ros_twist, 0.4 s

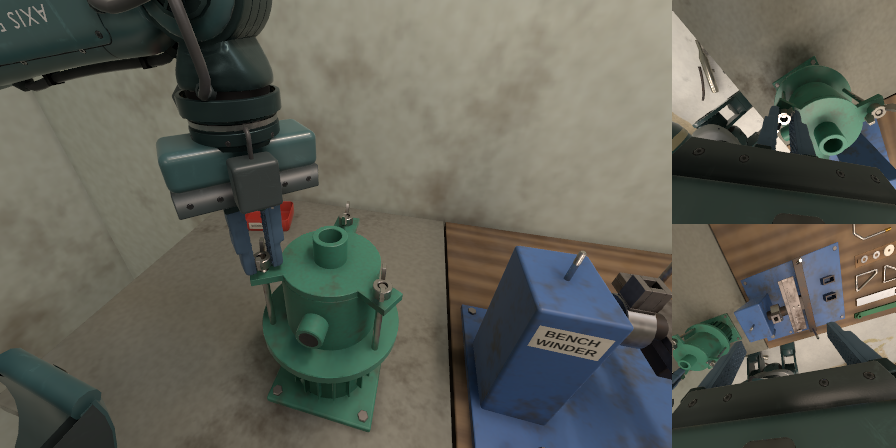R 422 -201 382, 0 0 -100, 0 -100 0, 110. L 291 181 229, 1 0 -100, 77 -64 0, 16. Base. Head 21 34. Camera 112 32 419, 77 30 -57, 36 -93 0

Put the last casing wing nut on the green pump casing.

right_twist: {linear: {x: 0.000, y: 0.000, z: 0.000}, angular: {x: 0.00, y: 0.00, z: 0.00}}
right_gripper: {position: 0.110}
left_twist: {linear: {x: 0.000, y: -0.001, z: -0.006}, angular: {x: 0.00, y: 0.00, z: -0.02}}
left_gripper: {position: 0.042}
cmd_vel: {linear: {x: 0.000, y: 0.000}, angular: {z: 0.000}}
head: {pan: 0.00, tilt: 0.00}
